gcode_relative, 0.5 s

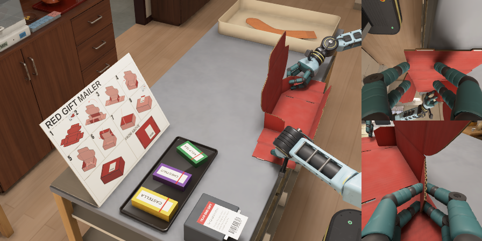R 535 -166 871, 40 78 -48, 90 -43 6, 0, tips 19 -3 128, 19 9 130, -19 4 130, -19 -8 130. L 426 226 872, 3 -64 -77, 100 3 1, 40, tips 19 28 131, 19 -28 131, -19 -28 131, -19 29 131. Base. Camera 311 1177 1764, 37 -67 -64, -88 -47 -1

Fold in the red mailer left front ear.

T1 G91 G1 X-0.4 Y0.2 Z0.3 A0.0 B0.0 C0.0 S0.3
T2 G91 G1 X-2.9 Y-43.5 Z-1.3 A0.7 B0.5 C2.3 S39.8
